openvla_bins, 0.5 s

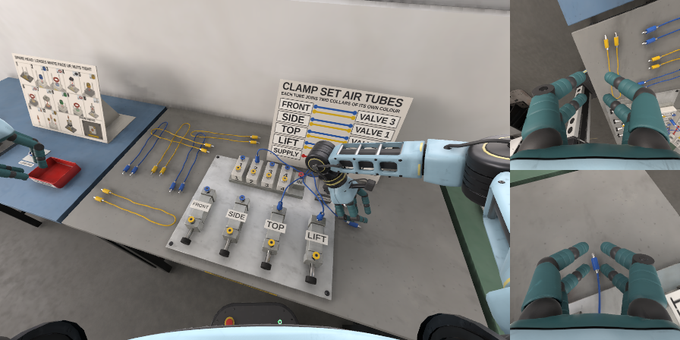R 307 131 582, 60 75 29, -57 65 -50, 15, tips 19 -16 130, 19 15 130, -19 16 130, -19 -16 130. L -552 -8 483, 12 67 73, 55 -66 51, 25, tips 19 20 131, 19 -20 131, -19 -20 131, -19 20 131. Base. Head -1 52. Camera 611, 0 -62 -79

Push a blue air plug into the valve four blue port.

126 146 150 125 119 109 40 128 127 129 128 130 129 128 129 129 128 127 129 128 128 128 128 128 128 56 128 128 128 128 128 128 128 128 128 128 128 128 128 128 128 128 128
